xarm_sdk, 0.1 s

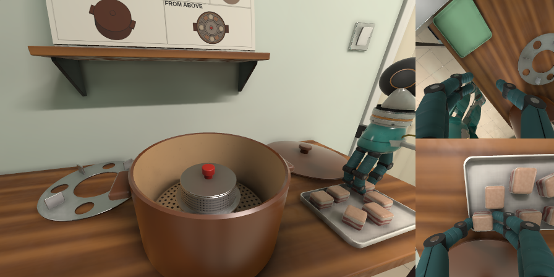R 423 -461 30, -1 0 -100, -5 100 0, 32, tips 0 -28 145, 12 21 147, -12 21 147. L 392 322 206, 1 -1 -100, 80 -60 1, 39, tips 0 29 146, 12 -28 146, -12 -28 146. Base. Head -14 22. Camera 198 -23 275, 90 -23 -37, -24 -97 0
right.set_servo_cartesian([422.6, -460.9, 29.8, 179.9, -0.3, -177.1])
right.set_gripper_position(213)
right.move_thumb(0.0, -27.7, 145.3)
right.move_index(11.5, 20.9, 146.5)
right.move_middle(-11.5, 21.0, 146.5)
left.set_servo_cartesian([391.5, 321.9, 205.9, 179.2, -0.1, 53.2])
left.set_gripper_position(266)
left.move_thumb(0.0, 28.7, 145.7)
left.move_index(11.5, -27.9, 146.3)
left.move_middle(-11.5, -27.7, 146.4)
base.move(0.0, 0.0, 0.0)
head.move(-14.1, 21.9)

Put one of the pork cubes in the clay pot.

right.set_servo_cartesian([422.5, -460.6, 30.0, 179.9, -0.3, -177.1])
right.set_gripper_position(111)
right.move_thumb(0.0, -20.3, 142.9)
right.move_index(11.5, 15.9, 144.6)
right.move_middle(-11.5, 15.9, 144.6)
left.set_servo_cartesian([391.5, 322.1, 205.9, 179.2, -0.1, 53.2])
left.set_gripper_position(267)
left.move_thumb(0.0, 28.5, 145.5)
left.move_index(11.5, -28.3, 146.4)
left.move_middle(-11.5, -27.8, 146.3)
base.move(0.0, -0.1, 0.0)
head.move(-14.0, 21.9)
